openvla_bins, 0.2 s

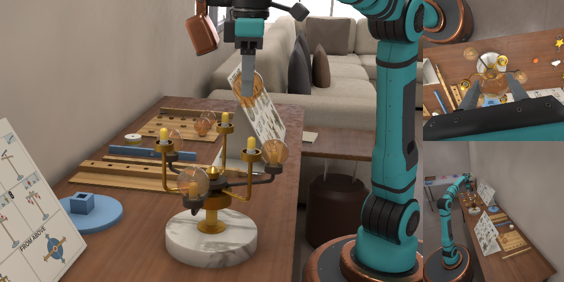R 65 -100 897, -2 95 32, -10 32 -94, 57. Base. Camera 537, 2 -95 -32

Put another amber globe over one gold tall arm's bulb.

130 148 121 128 128 128 123 128 128 128
